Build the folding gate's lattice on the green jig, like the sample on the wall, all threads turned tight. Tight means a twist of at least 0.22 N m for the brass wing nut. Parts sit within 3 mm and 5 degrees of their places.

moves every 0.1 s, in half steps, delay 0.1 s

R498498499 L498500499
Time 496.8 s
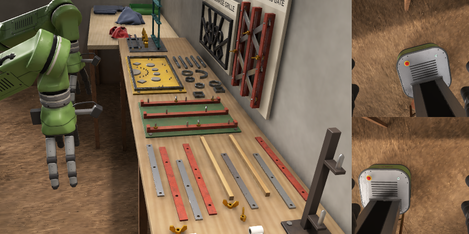C528 R443615411503600504521503402126t518426647i518574647m482574647r482426647e369580411 L427615492505600494490495401126t518574647i518426647m482426647r482574647e350573508

R498504499 L498504499
R498518499e500520500 L498518499e500518500
R497536501e500536500 L497534501e500536500
R497550501e498548499 L497550501e498548499
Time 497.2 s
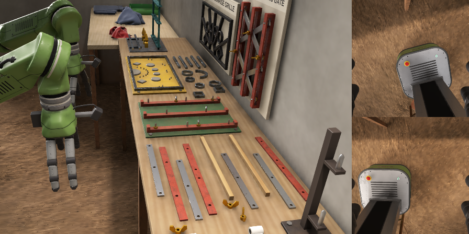C528 R443619411503600504521503402126t518426647i518574647m482574647r482426647e369584411 L427619492505600494490495401126t518574647i518426647m482426647r482574647e350576508

R498552499e498550499 L498552499e498550499
R498550499e500552500 L498552499e500550500
R498546499e500548500 L498546499e500548500
R497538501e500542500 L497538501e500544500
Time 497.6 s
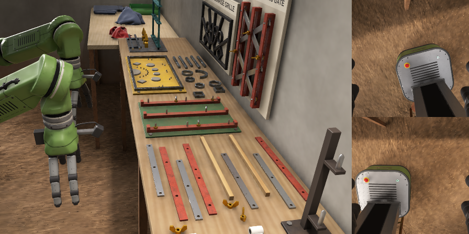C528 R443628411503600504521503402126t518426647i518574647m482574647r482426647e369591411 L427629492505600494490495401126t518574647i518426647m482426647r482574647e350584508

R497522501e502528501 L497522501e502530501
hold
hold
hold
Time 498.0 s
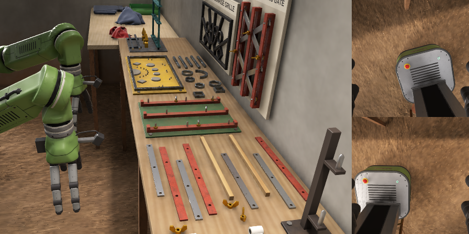C528 R443632411503600504521503402126t518426647i518574647m482574647r482426647e369597411 L427632492505600494490495401126t518574647i518426647m482426647r482574647e350590508

L498500499
Lt500499500i500501500m500501500r500499500
R500496500t500506500i500494500m500494500r500506500 L499494502t500494500i500506500m500506500r500494500
R499490502499502497500t500512500i500489500m500489500r500511500 L502488505501498498500t500488500i500512500m500512500r500488500
R502482505498506493500t500511500i500489500m500489500r500511500e491494501 L513478517504496495500t500489500i500511500m500511500r500489500e502500501
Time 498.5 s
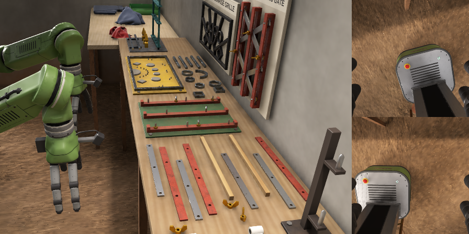C528 R443632411503600504521503402124t518430647i518570647m482570647r482430647e369597411 L427632492505600494490495401123t518570647i518430647m482430647r482570647e350590508

R505476510498510487500t500509499i500490499m500490499r500510499e489498501 L525468532509494492500t500491500i500511500m500511500r500489500e515488499
R512474515498514480500t500506500i500489500m500489500r500511500e489510502 L538460549514490490500t500494500i500511500m500511500r500489500
R514478520498518476500t500505500i500489500m500489500r500511500e483516501 L550458565517488487500t500495500i500511500m500511500r500489500
R519478524497524472500t500505500i500488500m500488500r500512500 L557460581518486483500t500495500i500511500m500511500r500489500
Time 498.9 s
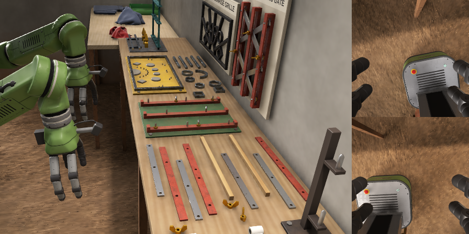C528 R446627413516599501511499401095t518443647i518554647m482554647r482446647e366598411 L435624502512599503497503400094t518557647i518447647m482447647r482553647e355588508

R523480527499528466500t500507500i500489500m500489500r500511500 L558464590520484479500t500493500i500511500m500511500r500489500
R528484531502530463500t500508500i500489500m500489500r500511500 L553468594520482477500t500492500i500511500m500511500r500489500
R528492531504530463500t500508500i500488500m500488500r500512500 L547468598520482477500t500492500i500511500m500511500r500489500
R529494533510532463500t500509500i500488500m500488500r500512500 L541466603521482475500t500491500i500512500m500512500r500488500
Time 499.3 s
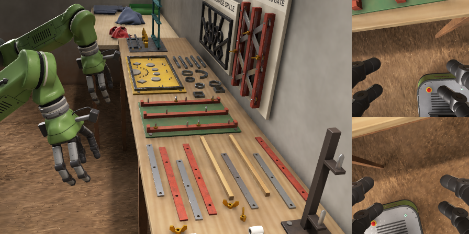C528 R451624419536593496493499400075t518451647i518542647m482542647r482458647e363604411 L445618519523596516508515401074t518549647i518458647m482458647r482542647e359588508

R532496536514532465500t500509500i500488500m500488500r500512500 L533468606522482474500t500491500i500512500m500512500r500488500
R536496538519534468500t500509500i500489500m500489500r500511500 L523468605522482472500t500492500i500511500m500511500r500489500
R538498538522534472500t500511500i500495500m500495500r500505500 L516466609523482470500t500489500i500506500m500506500r500494500
R539498541526536479500t500512500i500496500m500496500r500504500 L506466608524482468500t500488500i500504500m500504500r500496500
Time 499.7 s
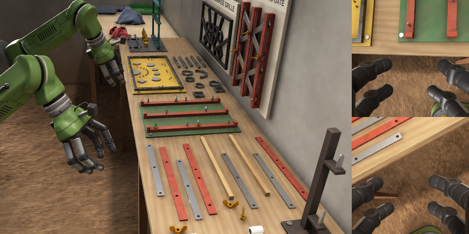C528 R459623426555583495471513405050t518462647i518528647m482528647r482472647e361609410 L453611541536587533524525406050t518538647i518472647m482472647r482528647e362590510

R543498542528536486500t500502499i500497499m500497499r500503499 L498466605522482465500t500498499i500504499m500504499r500496499
R545498543530536493500t500507498i500486496m500486496r500514496 L492468592520484467500t500493498i500513496m500513496r500487496
R545498543531536502500t500503500i500499500m500499500r500501500 L491472577518486472500t500496500i500499500m500499500r500500499
R543498540530534510500r500497501 L490480554513490479500t500494499i500504499m500504499r500496499
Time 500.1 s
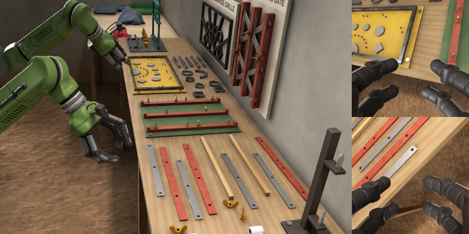C528 R470623436560580496448535422031t518473646i518519645m482519645r482481645e370611413 L453604563550570550542531415031t518527646i518480645m482480645r482520645e357596511

R543500540528534516500t500501501i500501501m500501501r500499501 L493486533510492484500t500499501i500494502m500494502r500506502
R542502538526534524500t500502501i500503501m500503501r500497501 L494492517505496491500i500496501m500496501
R541500535524532529500t500502500 Lr500505501
R538500532519530532500t500501500i500503500m500503500
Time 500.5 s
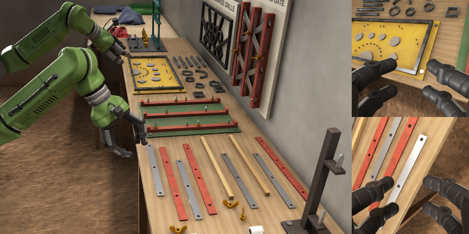C528 R479624444546589498426537445034t518474647i518524647m482524647r482476647e388607420 L452602568553564555547531418035t518526647i518475647m482475647r482525646e355598511

R536504531516530535500
R535508529513530536500
R531512525509528537500
R528518524505526534500
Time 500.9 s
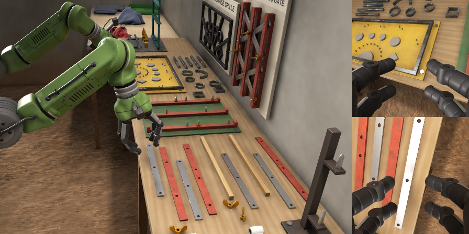C528 R485626449525597499410523463035t518475647i518526646m482526646r482475647e402600425 L452602568553564555547531418036t518526647i518474647m482474647r482526646e355598511

R525520521505524529500
R519524517504518525500
R513524513502514520500
R508522507501508511500
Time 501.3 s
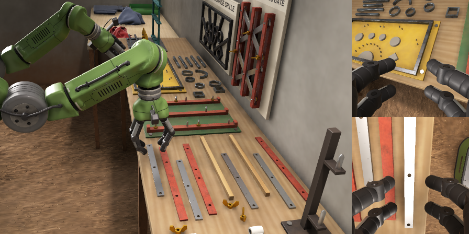C528 R490631454503600500402503479035t518475647i518526646m482526646r482475647e418590429 L452602568553564555547531418036t518526647i518474647m482474647r482526646e355598511

R503516503501504504500
R500510500501502503500
hold
hold
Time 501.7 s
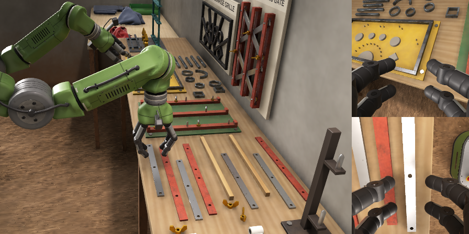C528 R490634454500600500402500481035t518475647i518526646m482526646r482475647e419589430 L452602568553564555547531418036t518526647i518474647m482474647r482526646e355598511

hold
hold
hold
R496498499 L496498499
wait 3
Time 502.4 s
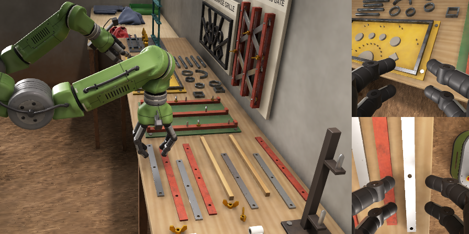C528 R490634454500600500402500481035t518475647i518526646m482526646r482475647e419590430 L452602568553564555547531418036t518526647i518474647m482474647r482526646e355598511

R497504497
R498510493
R501520492 L499498497
R501524490
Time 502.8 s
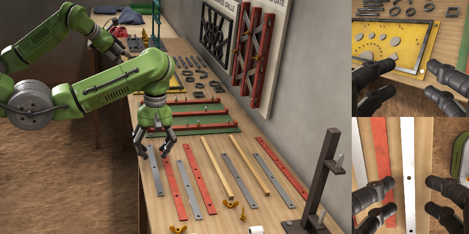C528 R490635454500600500402500481035t518475647i518526646m482526646r482475647e419590429 L452602568553564555547531418036t518526647i518474647m482474647r482526646e355598511

R501522492
R500514494 L498498499
R499508497
hold
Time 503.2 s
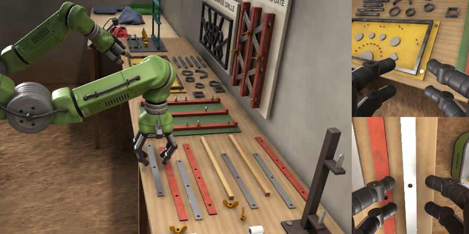C528 R491639453500600500402500481035t518475647i518526646m482526646r482475647e419591429 L452602568553564555547531418036t518526647i518474647m482474647r482526646e355598511

hold
hold
R498508499t500505500i500495500m500495500r500506500
R498518499
R498524499t500505500r500506500
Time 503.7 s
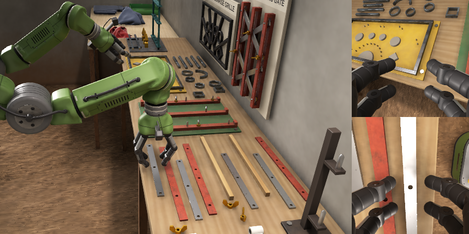C528 R491641453500600500402500481030t518477647i518524646m482524646r482477647e419592429 L452602568553564555547531418036t518526647i518474647m482474647r482526646e355598511

R498522499t500505500i500495500m500495500r500506500
R498518499t500505500r500506500
R498512499t500505500i500495500m500495500r500506500
Rt500505500i500495500m500495500r500506500
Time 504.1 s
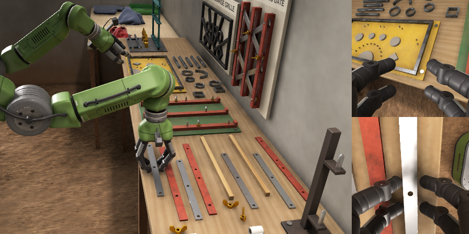C528 R491645453500600500402500481017t518484647i518518646m482518646r482485647e418593429 L452602568553564555547531418036t518526647i518474647m482474647r482526646e355598511

R496502499t500505500i500495500m500495500r500506500
Rt500505500i500495500m500495500r500506500
Rt500505498i500494498m500493498r500508497
Rt500506497i500492496m500491496r500510495
hold
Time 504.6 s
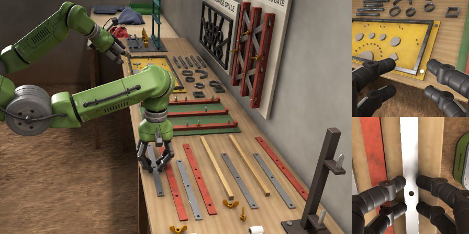C528 R491645453500600500402500481009t518488647i518514646m482514647r482488647e418593429 L452602568553564555547531418036t518526647i518474647m482474647r482526646e355598511

Rt500505498i500493497m500492497r500509496
Rt500503499i500492498m500492497r500510497
Rt500504499i500491497m500491497r500511496
R497502497t500505498i500490496m500489496r500512495
R496496499t500506497i500488495m500488495r500513494
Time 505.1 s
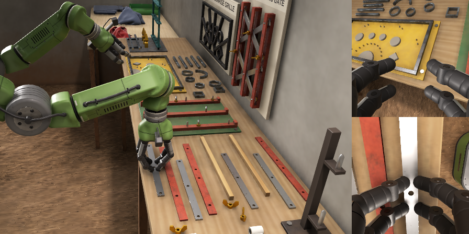C528 R491645453500600500402500481003t518493645i518511645m482512646r482490646e418593429 L452602568553564555547531418036t518526647i518474647m482474647r482526646e355598511

R496482499t500507497i500487495m500487495r500515494
R492458499500498500500i500486494m500486494r500516493
R485436501501496498500t500508496i500485493m500484493r500517492
R466422505500492500500t500510495i500484492m500483492r500519491
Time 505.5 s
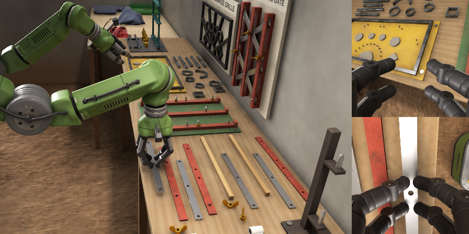C528 R490640453500600500402500480003t518492645i518511646m482511646r482490646e418593429 L452602568553564555547531418036t518526647i518474647m482474647r482526646e355598511

R448416510500490500500i500482492m500482491r500520490
R430428514500484500500t500511494i500481491m500481490r500521489
R418444517500482500500t500512494i500480490m500480490r500523488
R419460515499482502500t500513493i500479489m500479489r500524487
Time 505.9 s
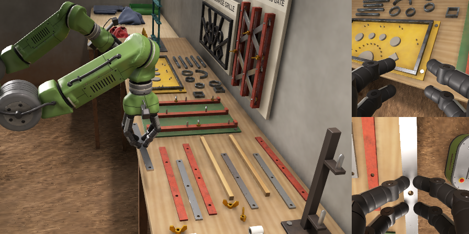C528 R477624455501600500405501470003t518492645i518511646m482511646r482490646e409590429 L452602568553564555547531418036t518526647i518474647m482474647r482526646e355598511

R430474512499484502500t500514492i500478488m500477488r500525486
R451486509499488502500t500515492i500476487m500476487r500526485
R469492504501492503500
R487496502t500516491i500474486m500474485r500528484
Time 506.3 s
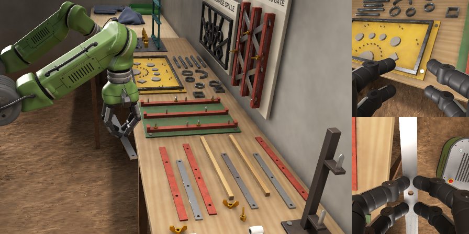C528 R466620458501600501407501462003t518492645i518511646m482511646r482490646e401587427 L452602568553564555547531418036t518526647i518474647m482474647r482526646e355598511

Rt500517491i500473485m500473485r500529483
R498498499t500518490i500472484m500472484r500530482
Rt500519489i500471483m500471483r500532481
Ri500470482m500470482r500533480
Rt500520488i500469481m500469481r500534479 B505503501
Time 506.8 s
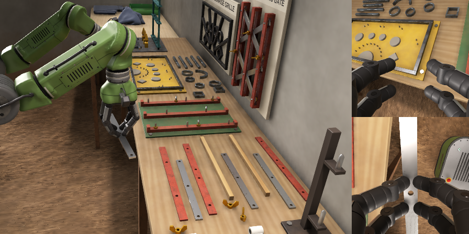C528 R466620458500600501408500462003t518492645i518511646m482511646r482490646e400586427 L452602568553564555547531418036t518526647i518474647m482474647r482526646e355598511

Rt500521487i500468480m500468479r500535477 B513507503
Rt500522487i500467479m500467479 B524513506
Rm500466478r500536476 B533518508
R506502506497500501500 B542523510
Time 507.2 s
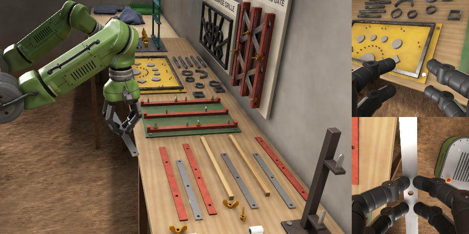C528 R469620461501600501408501461003t518492645i518511646m482511646r482490646e405586431 L454601571553564556548531418036t518526647i518474647m482474647r482526646e359598514

B549527512
B553530514
B556532514
B556532514
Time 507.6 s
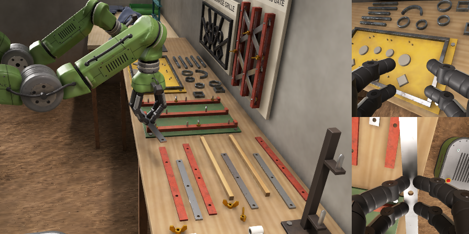C528 R487620480500600500409500458003t518492645i518511646m482511646r482490646e423586447 L468602590551564557551531420036t518526647i518474647m482474647r482526646e374598529

B556531514
B553529513
B549527512
B543524510
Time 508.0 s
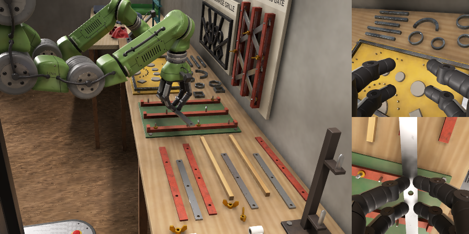C528 R508621506500600500411500454003t518492645i518511646m482511646r482490646e447586472 L485602615548565559554531422036t518526647i518474647m482474647r482526646e394598551

B535519509
B526514507
B516509504
hold
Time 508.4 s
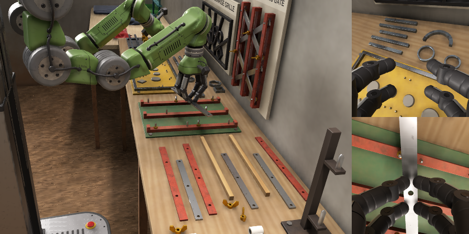C528 R518621519500600500412500452003t518492645i518511646m482511646r482490646e456586481 L493602628547565560556531423036t518526647i518474647m482474647r482526646e401598559

hold
hold
hold
hold
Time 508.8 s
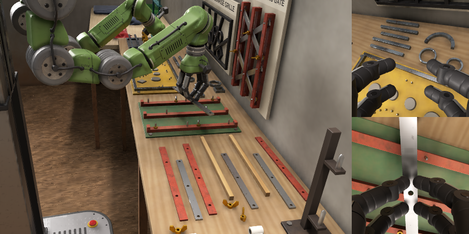C528 R518620519500600500412500452003t518492645i518511646m482511646r482490646e457586482 L493601628547564561556531423036t518526647i518474647m482474647r482526646e403598560

hold
hold
hold
hold
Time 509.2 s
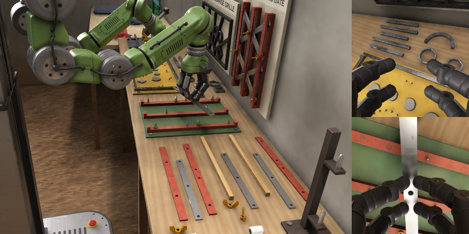C528 R519621520500600500412500452003t518492645i518511646m482511646r482490646e457586483 L494602628547565560556531423036t518526647i518474647m482474647r482526646e403598560

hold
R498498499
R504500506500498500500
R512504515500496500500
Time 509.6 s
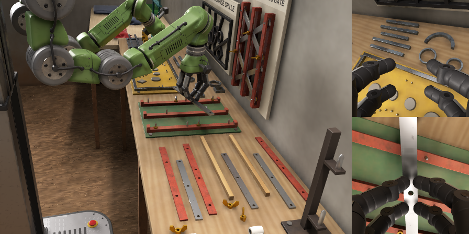C528 R519620520500600500412500452003t518492645i518511646m482511646r482490646e457586483 L493602628547564560556531423036t518526647i518474647m482474647r482526646e403598560

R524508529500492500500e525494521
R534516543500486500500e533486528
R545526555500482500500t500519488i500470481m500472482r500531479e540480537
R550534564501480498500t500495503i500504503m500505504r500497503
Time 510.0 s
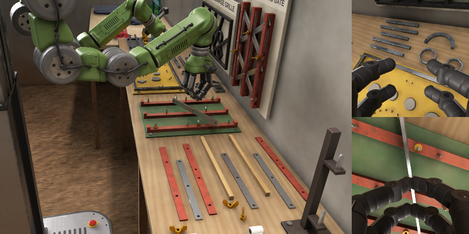C528 R524622525499600500415499447000t518497643i518506644m482505643r482496644e462584486 L493602628547564560556531423036t518526647i518474647m482474647r482526646e403598560

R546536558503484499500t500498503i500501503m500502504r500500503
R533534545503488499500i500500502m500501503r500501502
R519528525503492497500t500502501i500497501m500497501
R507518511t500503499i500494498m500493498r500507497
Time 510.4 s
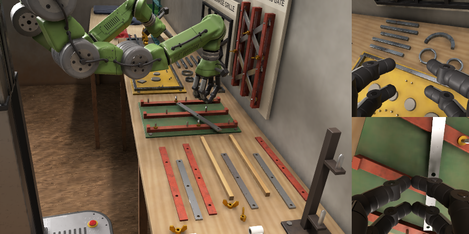C528 R533630537499600499422499438000t518494646i518508647m482508647r482494647e471582494 L494602628547564560556531423036t518526647i518474647m482474647r482526646e403598560

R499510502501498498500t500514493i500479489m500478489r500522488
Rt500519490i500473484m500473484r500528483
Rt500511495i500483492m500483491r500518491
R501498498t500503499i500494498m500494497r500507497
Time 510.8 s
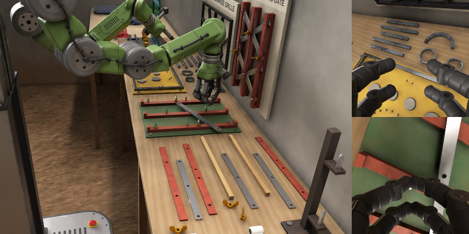C528 R534633539500600500423500436000t518496646i518506646m482506647r482496647e472583495 L493602628547564560556531423036t518526647i518474647m482474647r482526646e403598560

Rt500501499i500497499m500496498r500504498
R497498497i500497498m500496497
R494498494t500497499i500502499m500501499r500498499
R489498488500502500500t500487500i500512500m500511500r500487500
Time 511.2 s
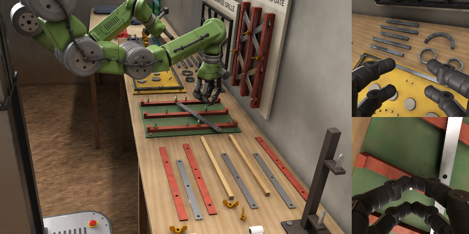C528 R534633538500600500423500436000t518494646i518507647m482507647r482495647e471583495 L493602628547564560556531423036t518526647i518474647m482474647r482526646e403598560

R484500480500504500500t500480500i500519500m500519500r500479500
R477502473500506500500r500481500
R474502470500506500500t500491500
R473504468500508500500
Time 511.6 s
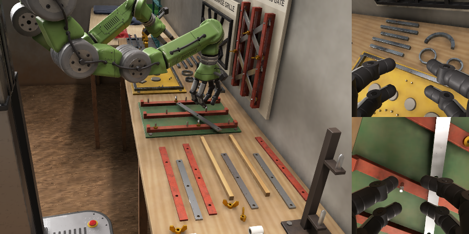C528 R531633535500600500422500438030t518476646i518522646m482522646r482478647e469585493 L493602628547564560556531423036t518526647i518474647m482474647r482526646e403598560

R474506470500506500500m500501500r500499500
R479508474500506500500
R486510480t500501500
R491508489i500499500m500499500r500501500
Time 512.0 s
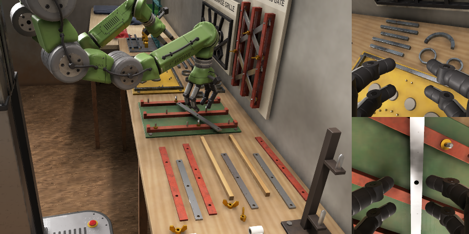C528 R526634529501600500418501442037t518473646i518526646m482526646r482474646e463589487 L493602628547564560556531423036t518526647i518474647m482474647r482526646e403598560

R496504494
R497502497
hold
hold
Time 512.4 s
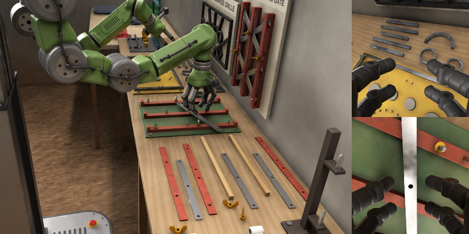C528 R526635528500600500418500442035t518474646i518526646m482526646r482474646e462590487 L493602628547564560556531423036t518526647i518474647m482474647r482526646e403598560

hold
R498508499t500504500i500496500m500496500r500504500
R498516499500502500500
R498524499t500504500i500496500m500496500r500504500
R498522499t500504500i500496500m500496500r500504500
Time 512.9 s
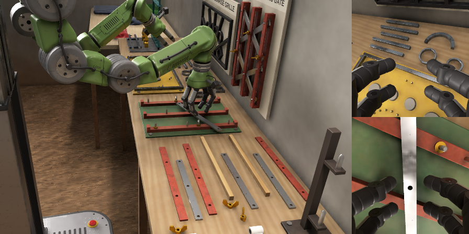C528 R525637528500600500418500442030t518477646i518523646m482523646r482477646e462591487 L493602628547564560556531423036t518526647i518474647m482474647r482526646e403598560

R499518497t500504500i500496500m500496500r500504500
R499510497t500504500i500496500m500496500r500504500
Rt500504500i500496500m500496500r500504500
Rt500504500i500496500m500496500r500504500
